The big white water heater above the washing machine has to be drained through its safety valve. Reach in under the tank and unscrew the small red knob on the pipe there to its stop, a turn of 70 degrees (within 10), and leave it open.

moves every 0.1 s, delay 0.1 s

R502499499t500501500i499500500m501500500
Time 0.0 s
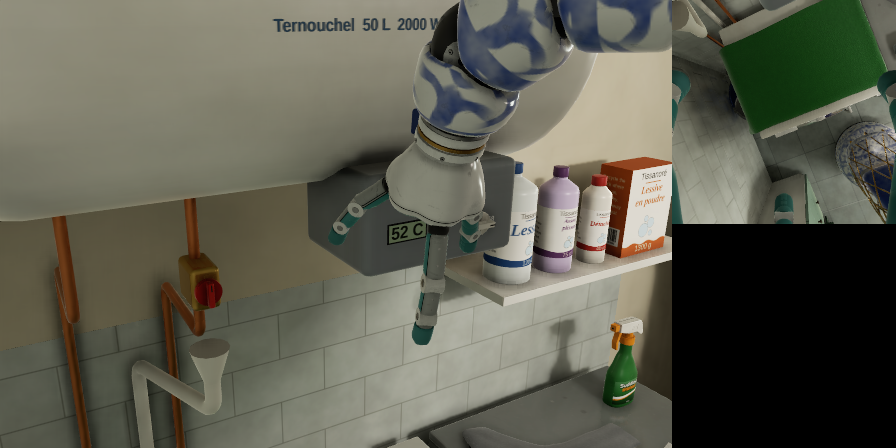C518 R514561395486590541588530463142t500418647i571541647m429541647e579514334

R499500493500498501500t500512500i490494500m510494500
R496500484500495501500
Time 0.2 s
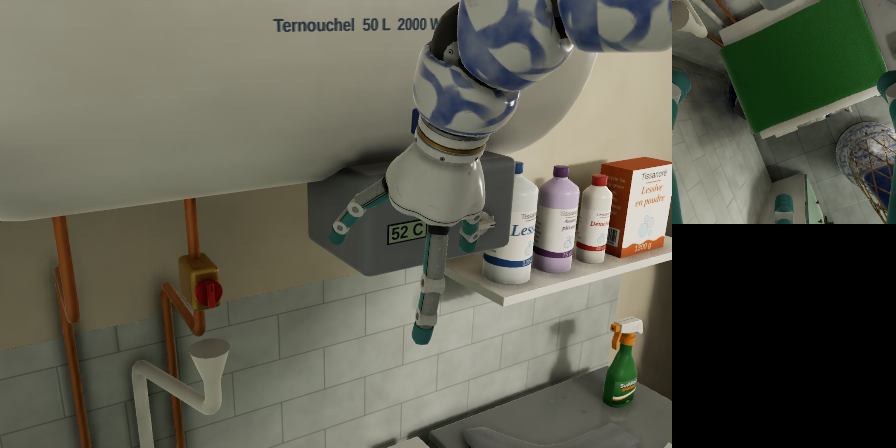C518 R514561395486590541588530463142t500419647i570540647m430540647e580514334

R489501473500490502500t500510499i491495499m509495499
R483502464500485503500t500507499i491495499m509495499
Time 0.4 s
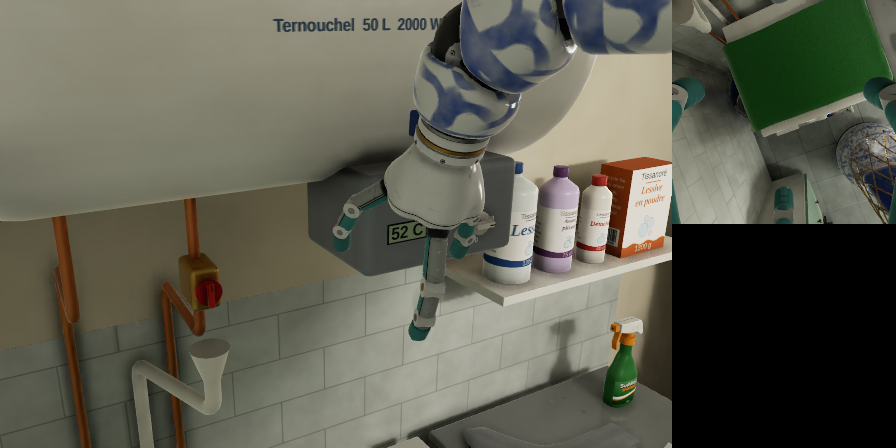C518 R513561392484590540589531466125t500429647i561535647m439535647e580514333

R476504464500480504500t500506500i490494500m510495500
R469505469501477504500t500505500i490494500m510494500
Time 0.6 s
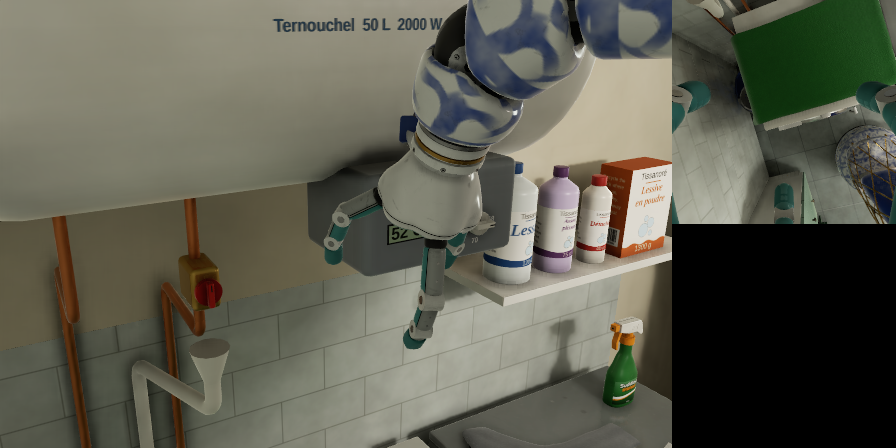C518 R509562386480590539591532474114t500434646i556532646m444532646e581514330

R465508479504476504500t500506500i489494500m511494500
R463512490509477503500t500507500i490494500m510494500
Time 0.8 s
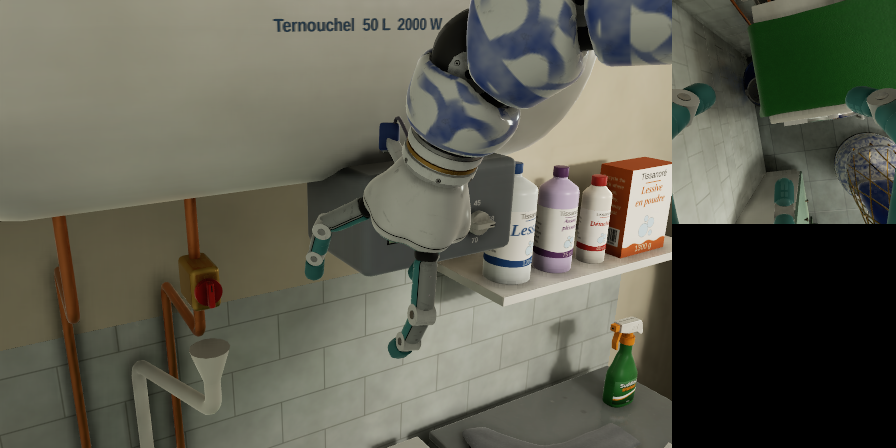C518 R504563381473589536593534486102t500437647i550529647m450529647e582513328

R465516500514480503500t500508500i490494500m510494500
R467517508518483503500t500509500i490494500m510494500
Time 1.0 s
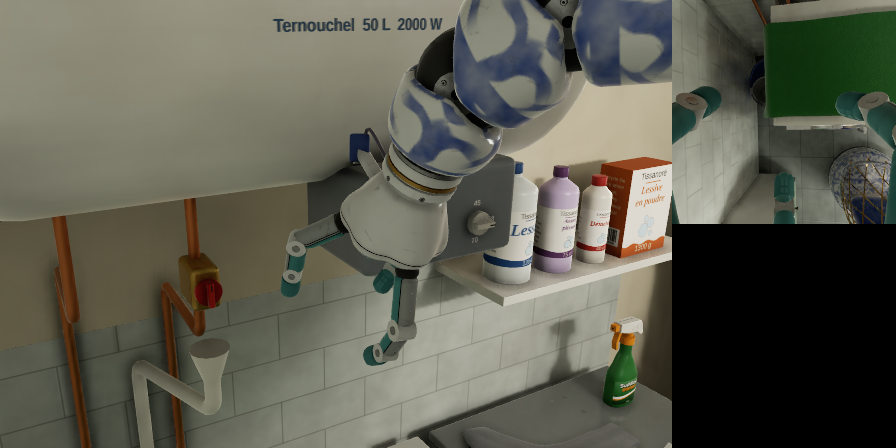C518 R497565380467587537594535500089t500442646i543525647m457525647e581512328

R471519514521486503500t500509500i490494500m510494500
R476520517523489502500t500509500i490494500m510494500
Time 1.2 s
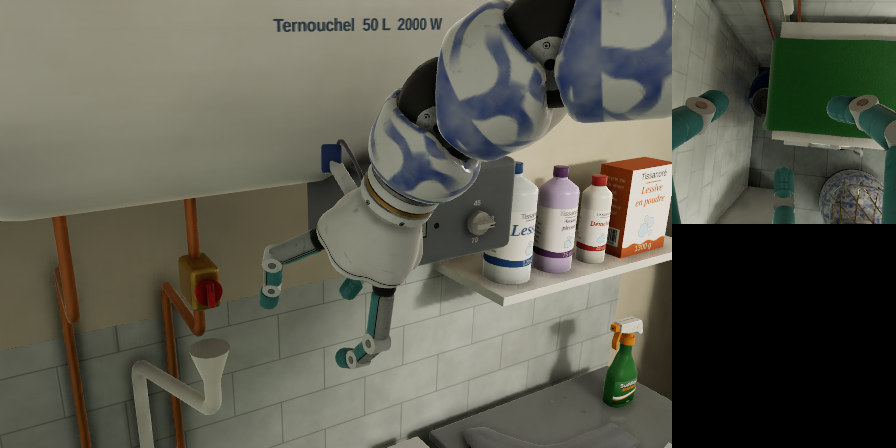C518 R493567381464584541593536509080t500446646i539522647m461523647e580515327

R479519520524491502500t500512500i489494500m510494500
R482517522525493502500t500512500i490494500m510494500
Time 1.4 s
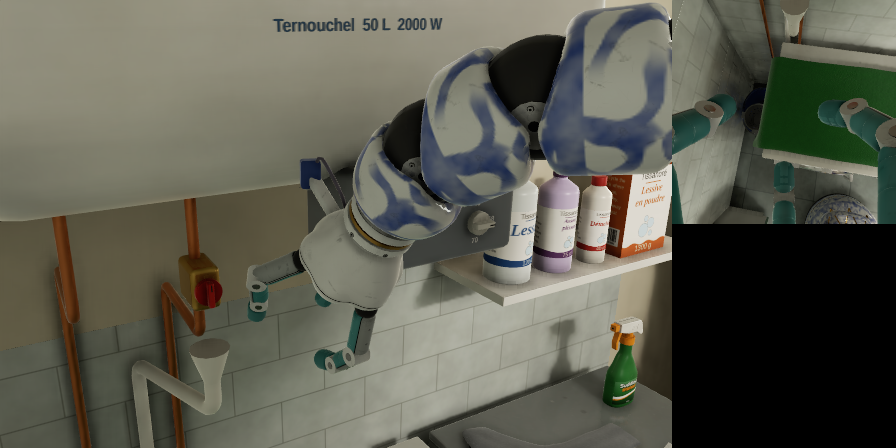C518 R487571385460576550592534522063t500453647i531518647m469518647e578521326

R484516524526494503500t500512500i495498500m504497500
R485515524526494503500t500512500i496498500m504498500
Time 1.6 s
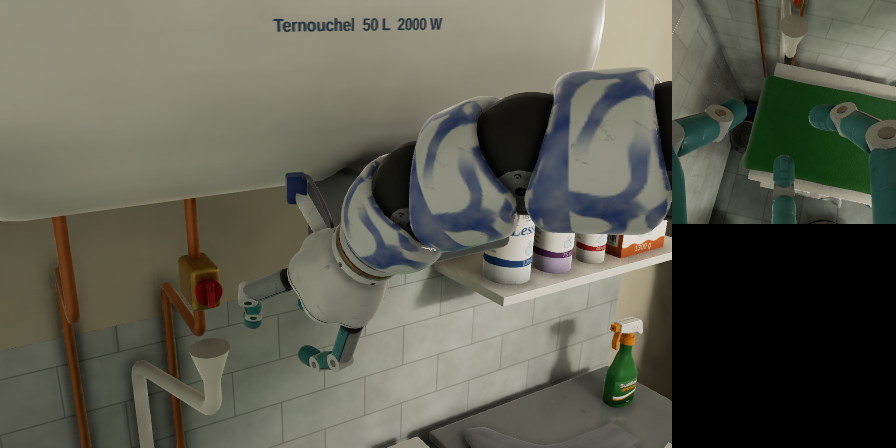C518 R484574389457569559590531530049t500462647i525514647m474515647e577529325

R486515524526495503500t500503500e499543498
R487513525526495503500t500508497i486491494m515492494
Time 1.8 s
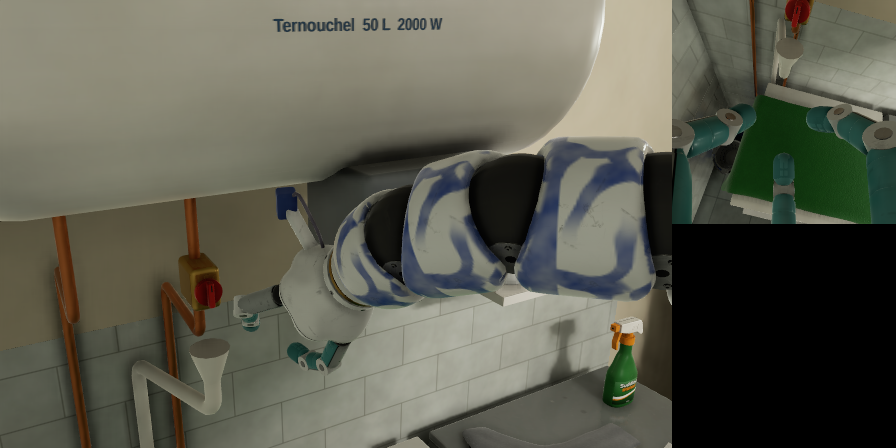C518 R481576393455559567589527537042t500469647i524514647m476514647e576539325

R488513525526495503500t500505500i499499500m501499500e499537502
R488511526526494503500t500512497i488493495m512493495e499541506
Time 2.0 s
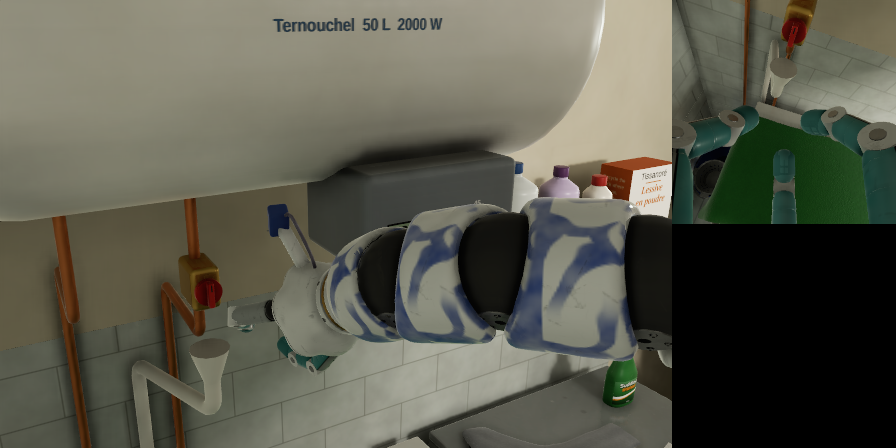C518 R479578397453549574588522542029t500472645i517510644m483510644e576545325

R487510527526494503500t500501501i506504502m494503502e500544513
R488510528526493503500e499551517
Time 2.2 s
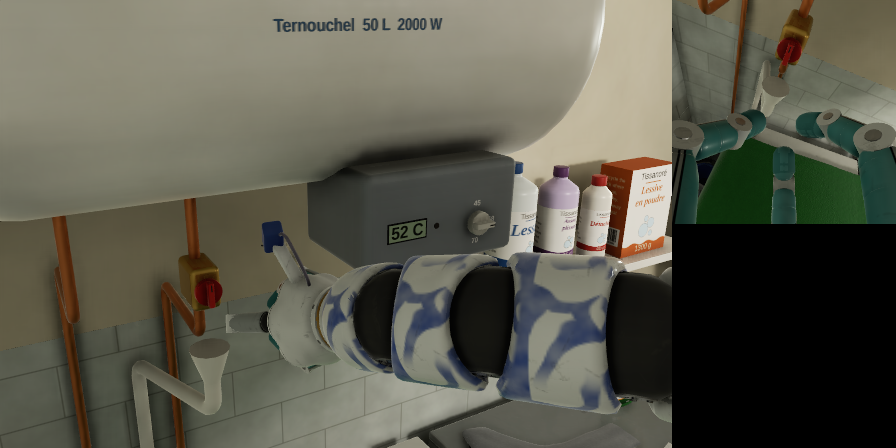C518 R476579402450537578587517547021t500478645i514508644m485509644e575551326

R489510528524493503500t500496502e502554523
R492508525521494503500
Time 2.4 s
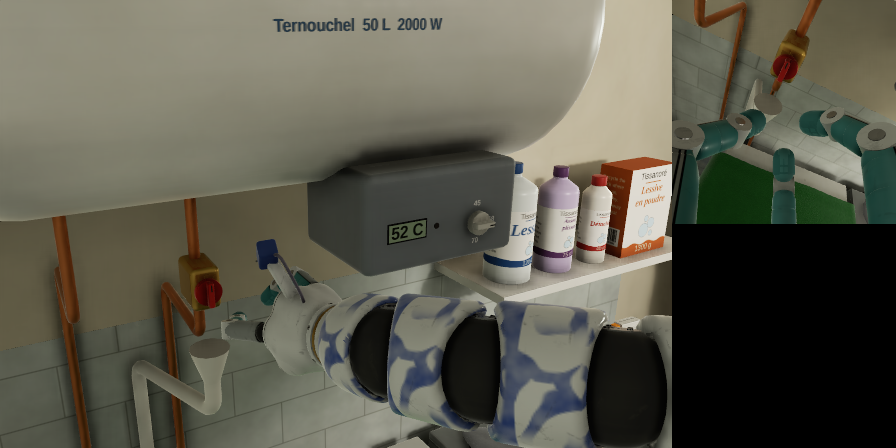C518 R474581407447525581585510552032t500475646i520512646m480512646e575558328

R494508520517495502500m499501501
R496505515514496502500
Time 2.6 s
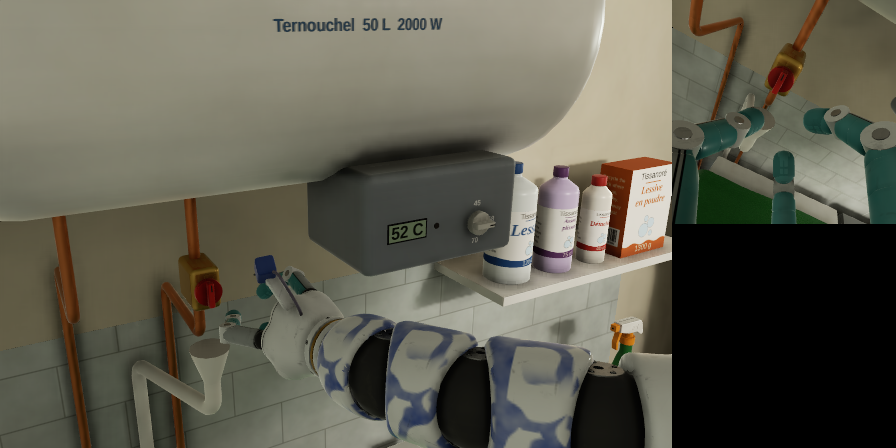C518 R472582411444515582583505556035t500474646i522513646m478513646e575567332

R498503510510497501500
hold
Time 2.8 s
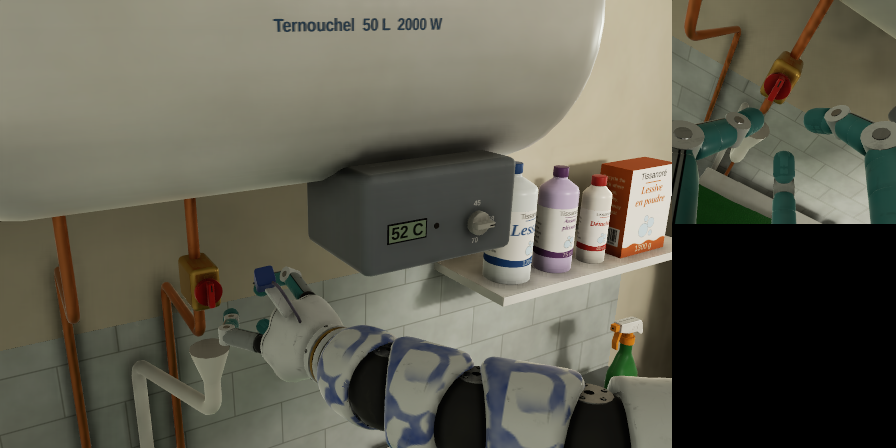C518 R471582413443509582582501557036t500474647i522513646m478513647e576574335

hold
hold
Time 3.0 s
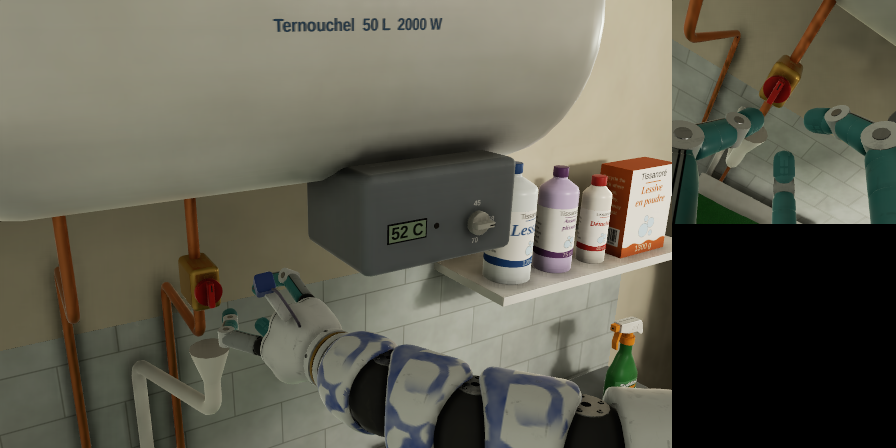C518 R471583414442506581581500558036t500474647i522513646m478513647e576577337

hold
hold
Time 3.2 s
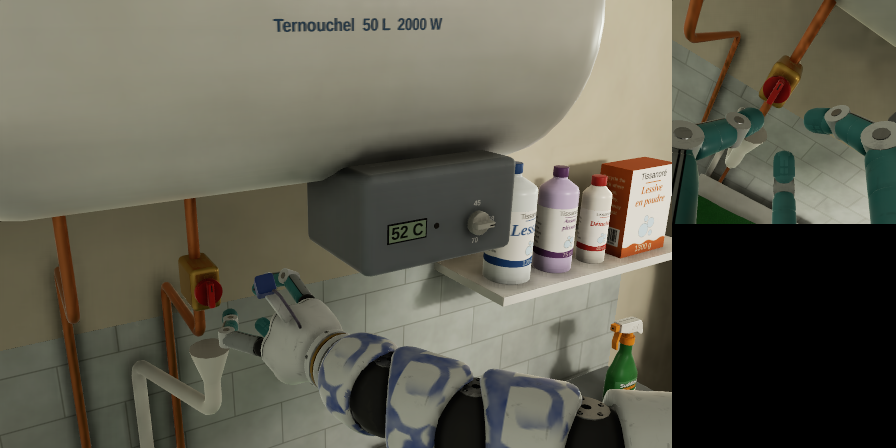C518 R471583414442506581581500558036t500474647i522513646m478513647e576578338

hold
R503498499
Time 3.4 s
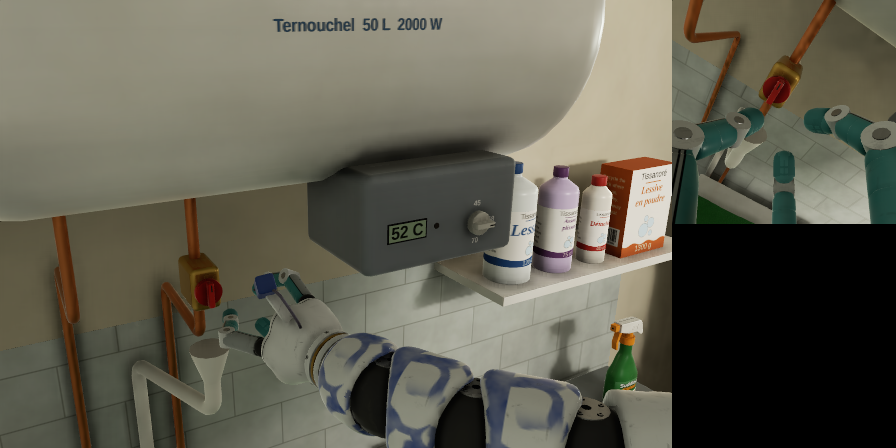C518 R471583414442506581581500558036t500474647i522513646m478513647e576578338

hold
R503498499
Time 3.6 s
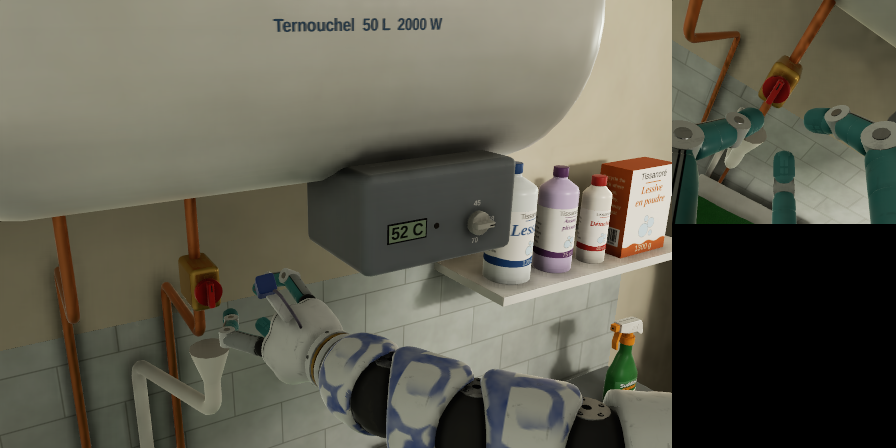C518 R471583414442506581581500558036t500474647i522513646m478513647e576578338

hold
hold
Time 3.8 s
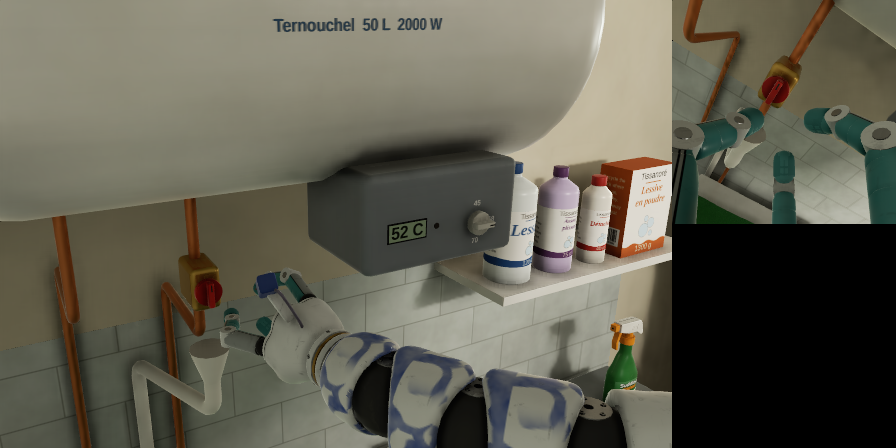C518 R472583414442506581581500558036t500474647i522513646m478513647e577578338

R497500505
R491501511499499500500
R485503519499498500500
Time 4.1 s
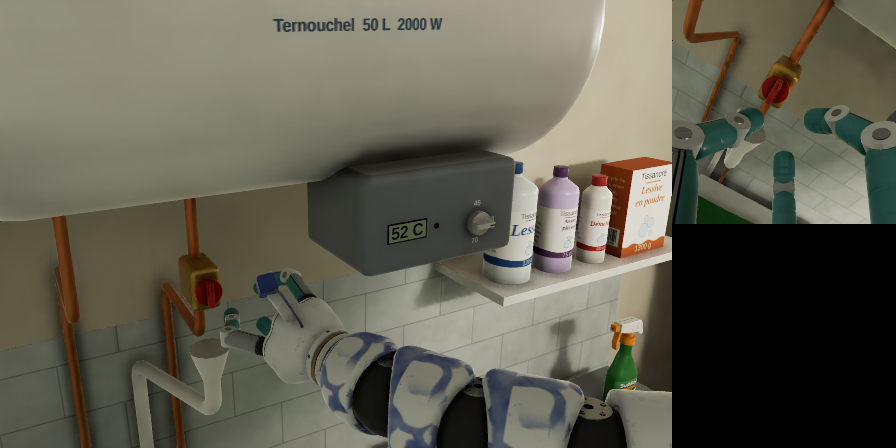C518 R471583414442506581581500558036t500474647i522513646m478513647e576578338

R480504523
R479504526499498500500
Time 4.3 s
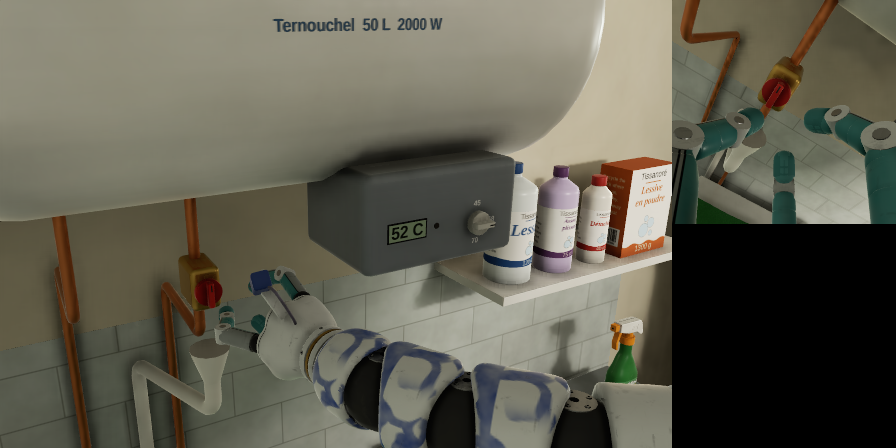C518 R469583417441506581581500559036t500474647i522513646m478513647e574578341

R478503526499498500500e480490530
R481501523e483487527
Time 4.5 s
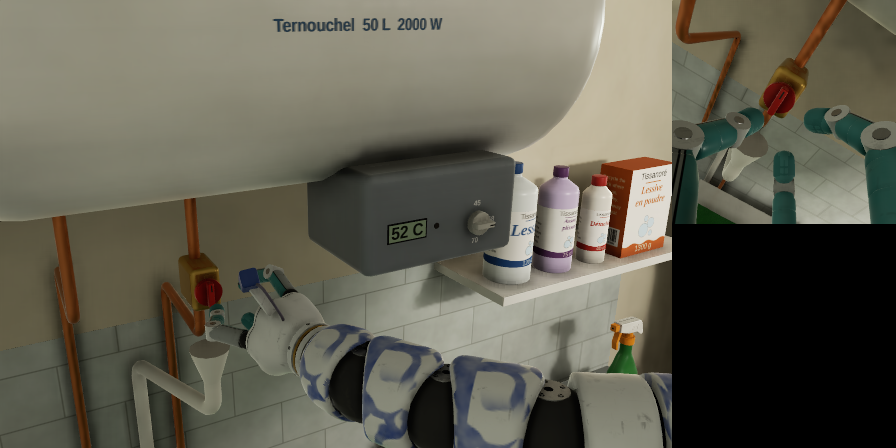C518 R465584421441506580580500559036t500474647i522513646m478513647e571578345

R485500519500498500500e486488524
R489500514e490491520
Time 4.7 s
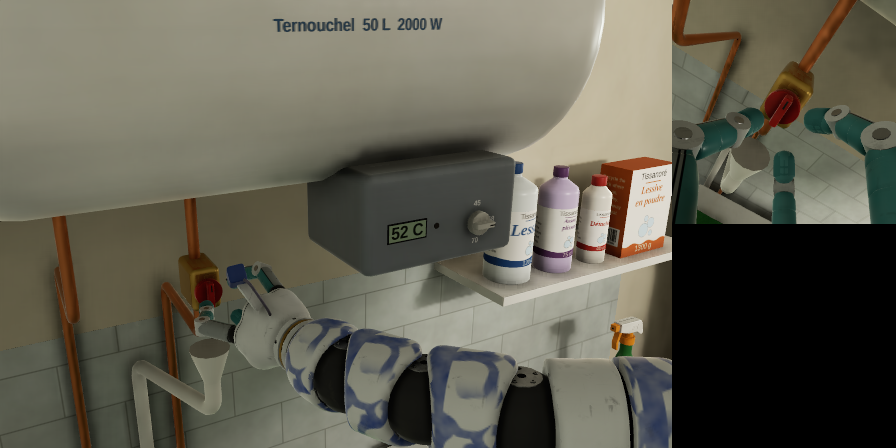C518 R461585426440507580580500560036t500474647i522513646m478513647e568576350

R492499510e493493516
R495498507e495495512
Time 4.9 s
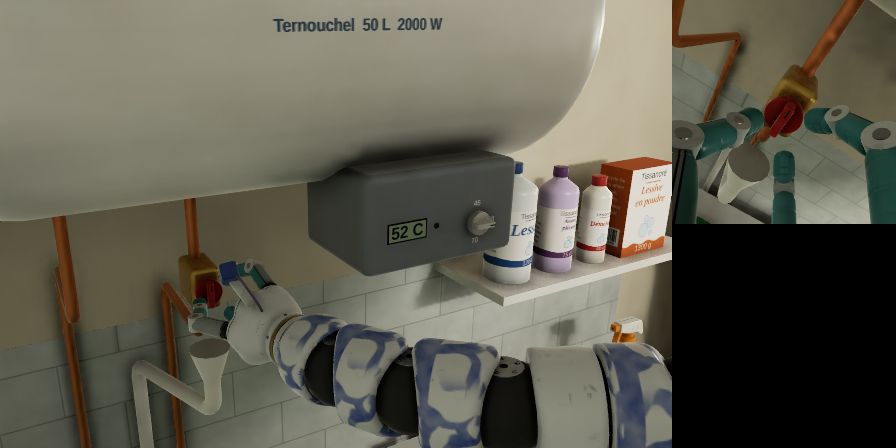C518 R459585428440507579580500561036t500474647i522513646m478513647e566574353

R498498505
R499498502
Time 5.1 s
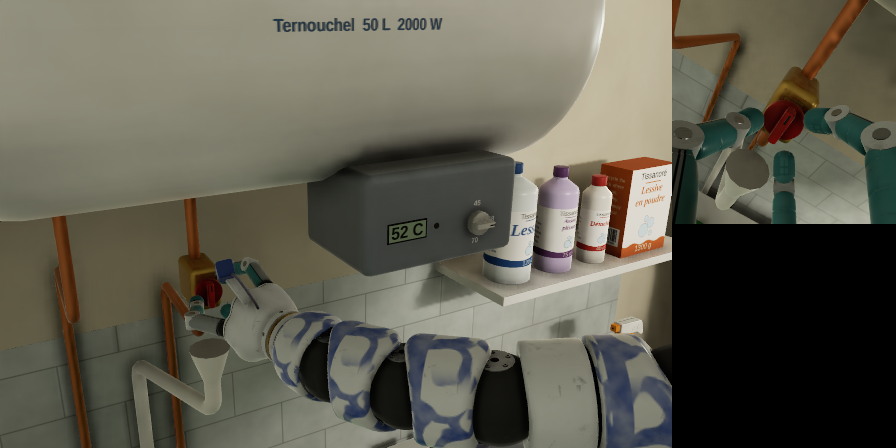C518 R458585430439506579579500561036t500474647i522513646m478513647e565574356

hold
hold
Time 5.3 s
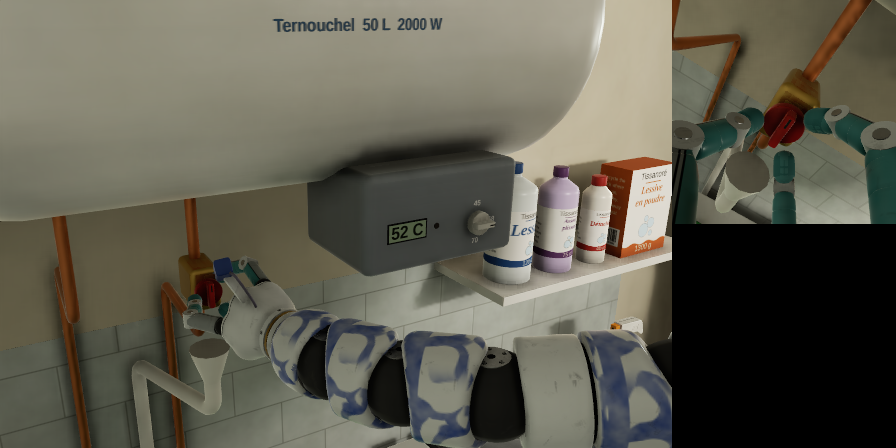C518 R457585430439507579579500561036t500474647i522513646m478513647e565573356

hold
hold
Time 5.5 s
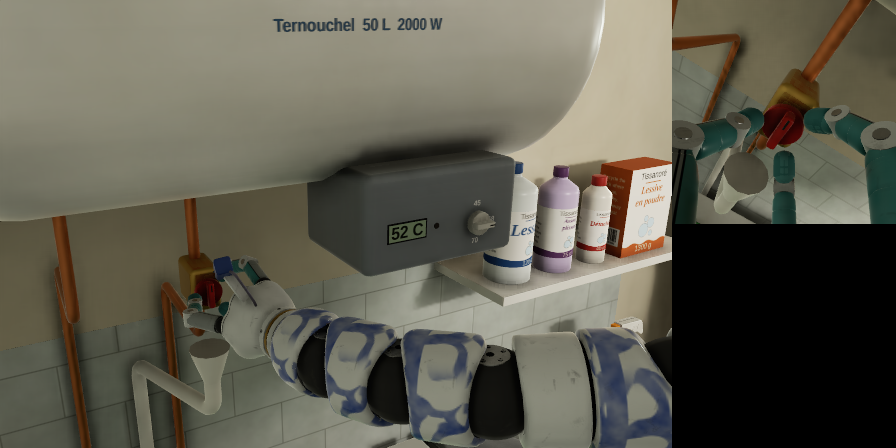C518 R457585431439507579579500561036t500474647i522513646m478513647e564573357

hold
hold
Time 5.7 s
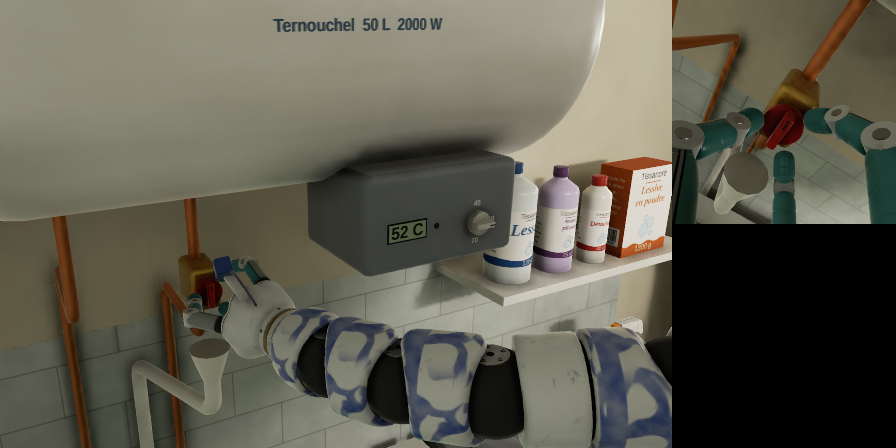C518 R457585431439507579579500561036t500474647i522513646m478513647e564573357

R502499498
hold
hold
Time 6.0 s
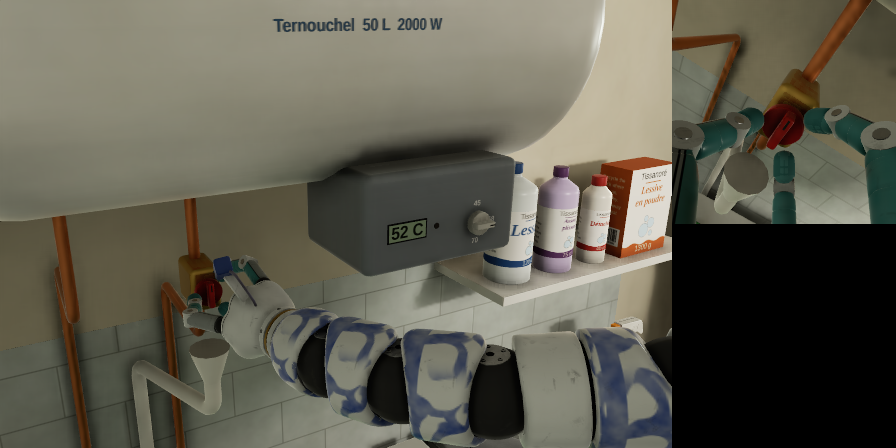C518 R457585431439507579579500561036t500474647i522513646m478513647e564573357

hold
hold
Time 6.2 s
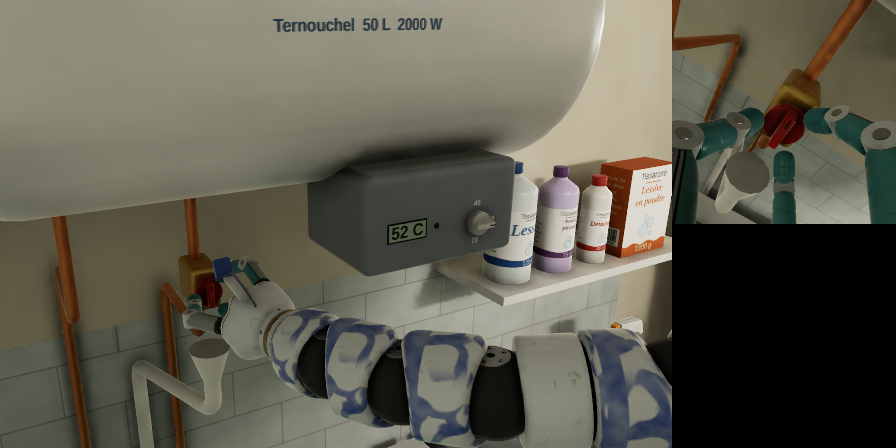C518 R457585430439507579579500561036t500474647i522513646m478513647e565573357

Rt500512500i491495501m511494500
hold
Rt500511500i490494500m510494500
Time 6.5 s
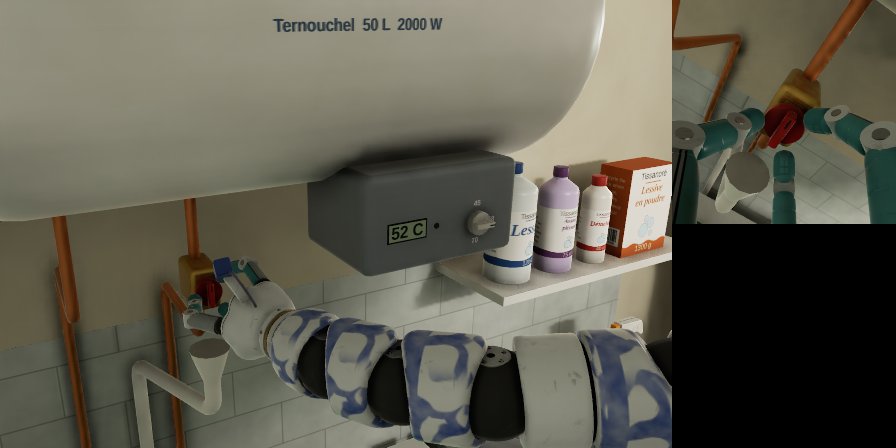C518 R457585430439507579579500561031t500477647i521512647m480512647e564573357

hold
Rt500502499i495497497m505497497
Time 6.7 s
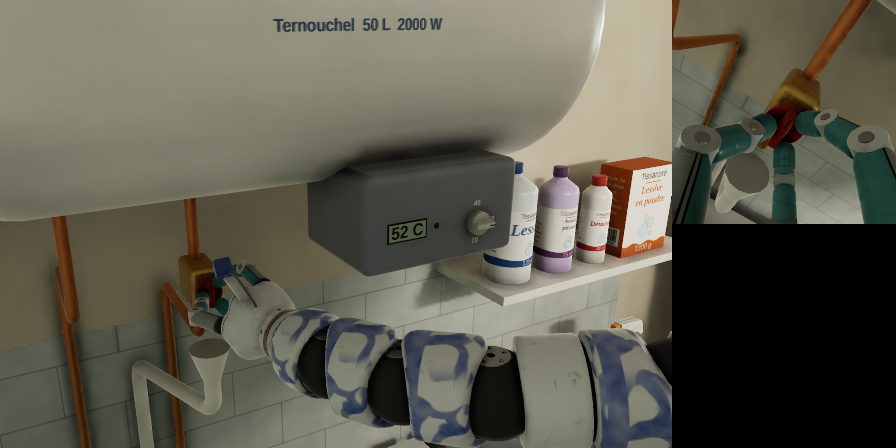C518 R458585430439507579579500561018t500485647i516509648m485509648e565573356

R500499500t500504497i491495495m509495495
R500499500498500503500m509495495
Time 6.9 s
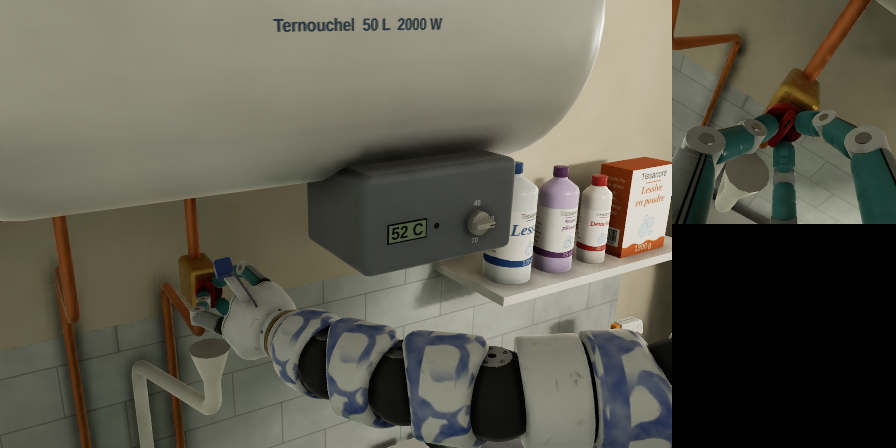C518 R458585430439507579579500561017t500486647i516509648m486508648e565573356

R501499499494500508500
R500499499489501515500
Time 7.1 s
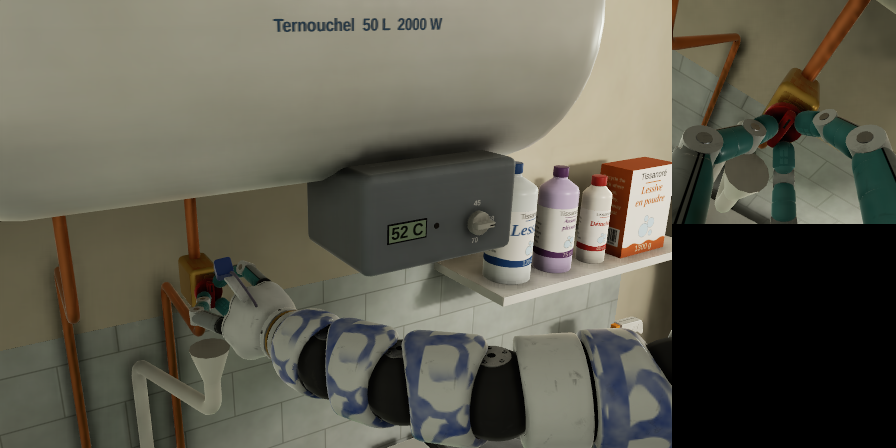C518 R458585430439507579579501561017t500486646i516509648m486508647e564573357

R500500499483502522500
R500500499479502527500t500506497i490495494m507496496
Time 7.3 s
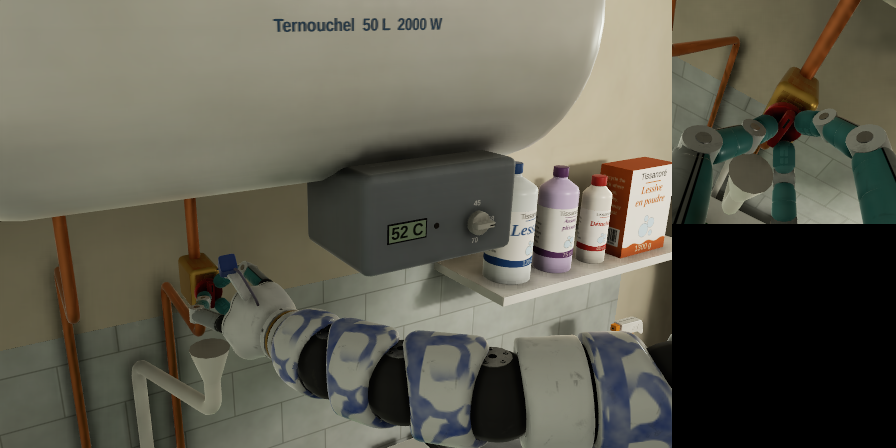C518 R458585430439507579579509560014t500486646i516509648m489507646e565574357

R500501498476502530500i489494495m505496497
R500501498476502531500t500507497i489493494m505495496
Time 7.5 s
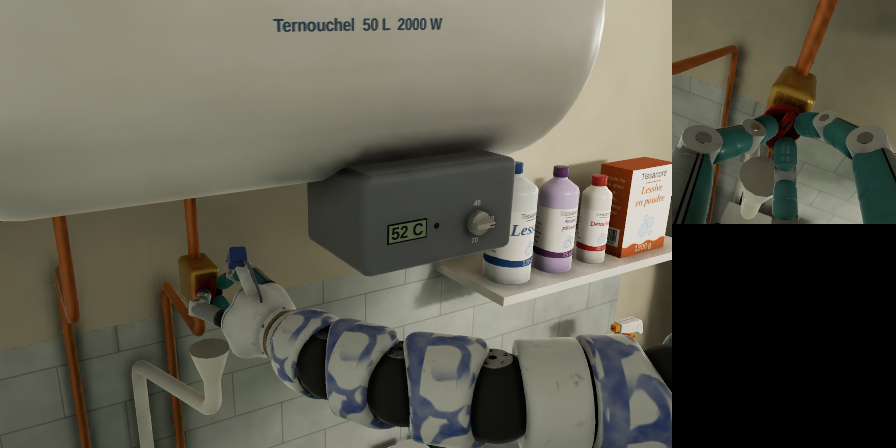C518 R458585430440507580578527557012t500486646i515509647m492506645e565576359

R500502498475502532500t500507497i488492494m506494496
R499502497475502532500t500508496i487492493m506494496
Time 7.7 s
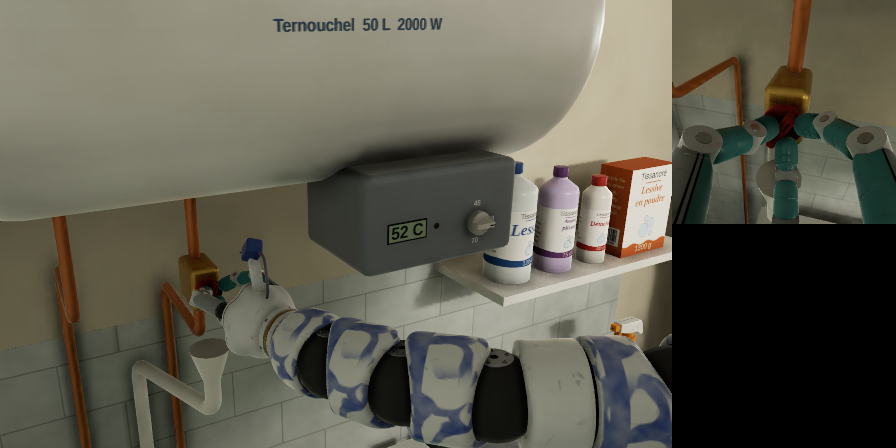C518 R458585430440507579572547551011t500487646i514509647m493506644e565577360

R499502497475502532500
R499501497475502531500
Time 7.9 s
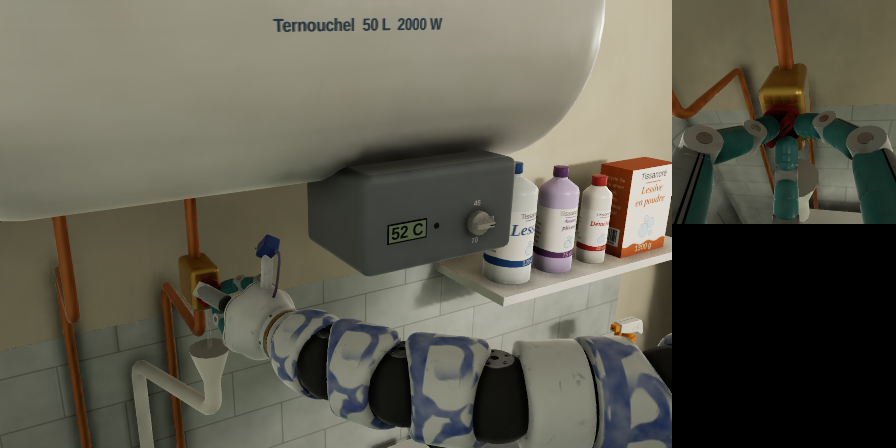C518 R458586430440507579562566542010t500487646i515509647m494506644e565577360

R499501497476502531500
R499501497478502529500
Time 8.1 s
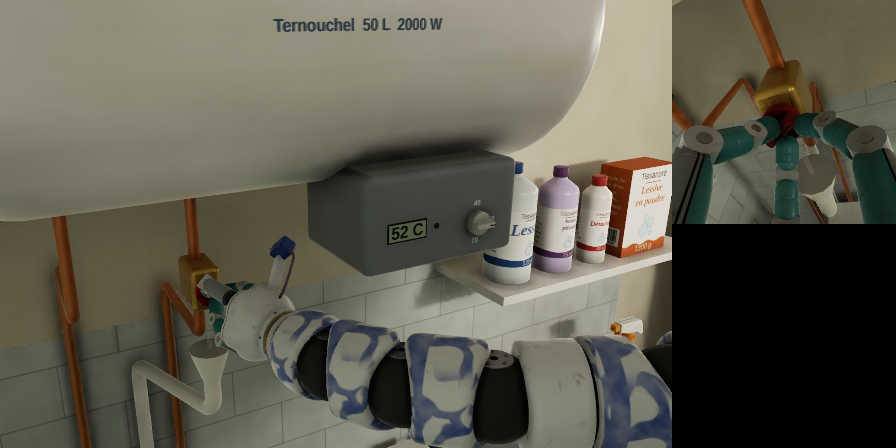C518 R458586430440507579549581531010t500488645i515509647m494506644e565577361

R499501497481501524500
R499500497486500517500
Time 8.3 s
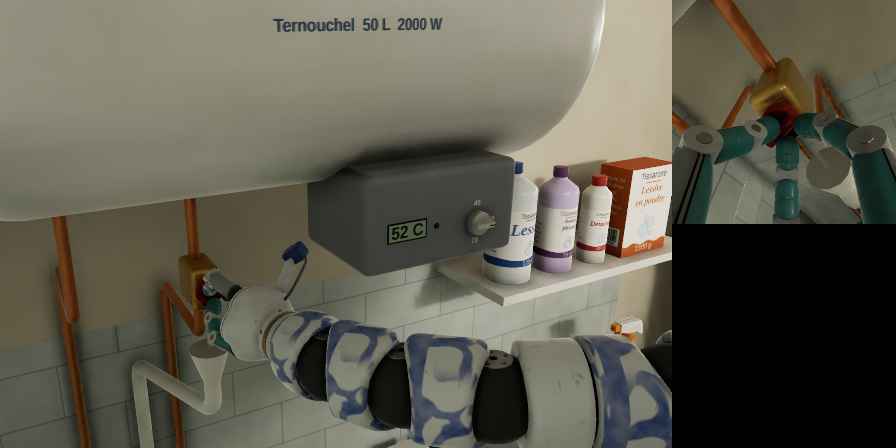C518 R457586430440507580535592519009t500488645i515509647m495506644e565577361

R499500498492500510500t500504498i491495496m500496499
Ri499497499
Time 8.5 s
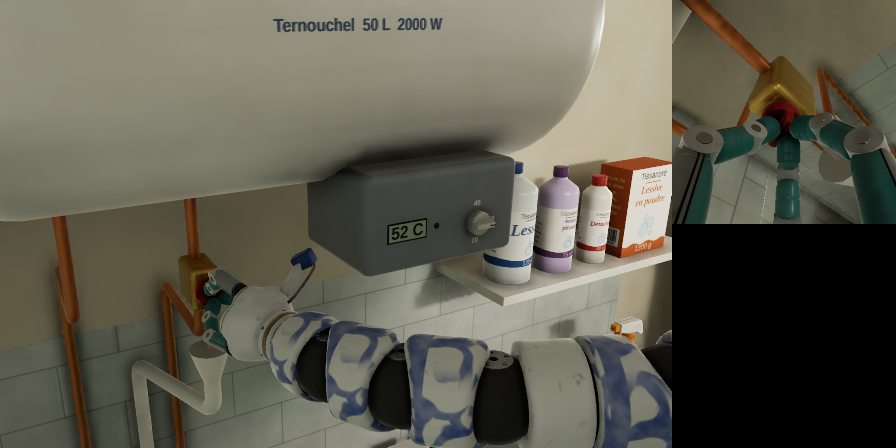C518 R457586430439507579524597510005t500488645i509507644m496507643e565577361

R500500498t500505498i498497499m499495499
Rt500506498i494496497m500494499
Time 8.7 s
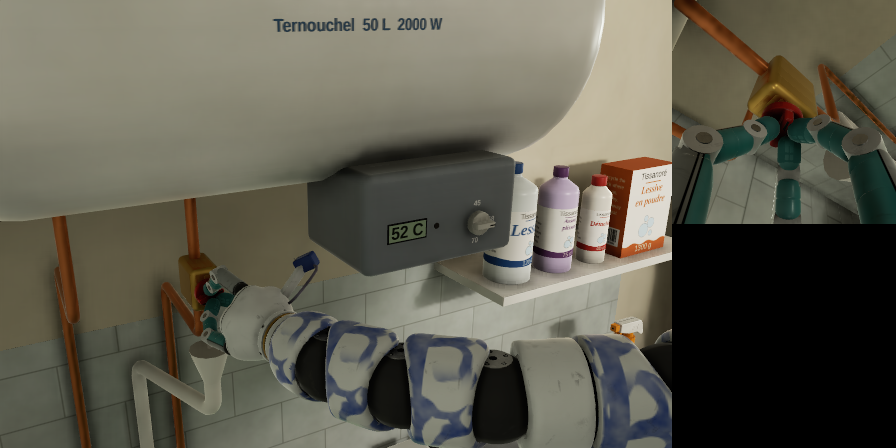C518 R457586430439507579521598507006t500487645i510507644m496507643e565577361

Rt500508497i493495496m501494498
Rt500506497i494496497m501495498
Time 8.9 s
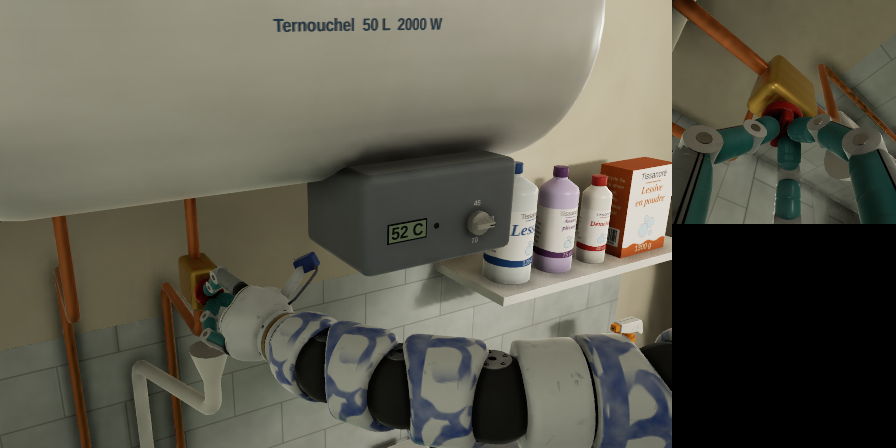C518 R457586430439507579520598507005t500487646i510506645m497507643e565576361

Rt500502499i498499499m500498499
R501500497t500499500i501501500m499501500
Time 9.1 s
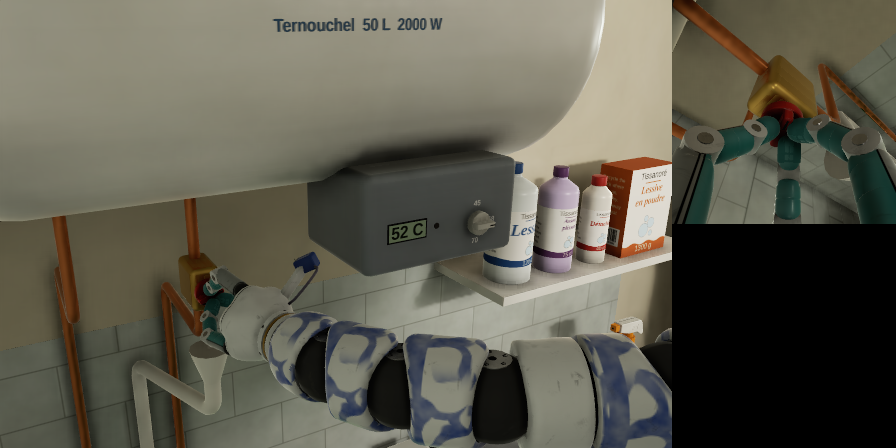C518 R457586430439507579520598507005t500487646i509506644m497507643e565576361

R502499496t500496500i503502500m497502500
R504499494t500495500i505502500m495503501
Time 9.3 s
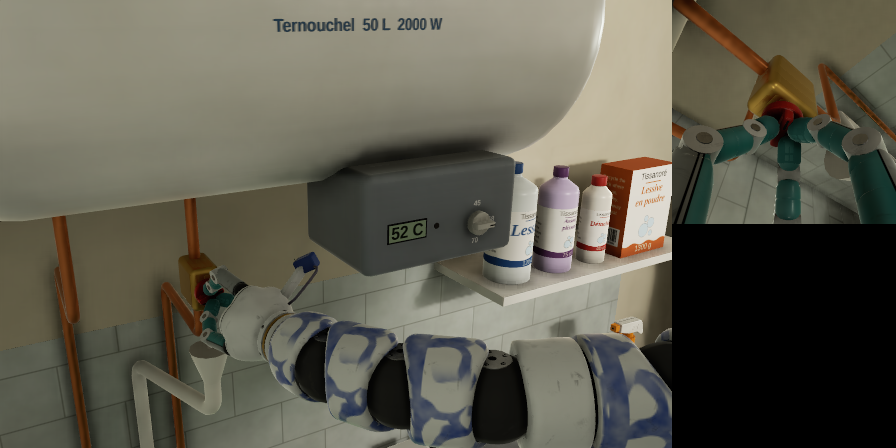C518 R457586430439507579520598507007t500487646i510507645m496507642e565576361

R508499490t500483500i517509501m480509503
R513498485t500473501i526514502m470513504
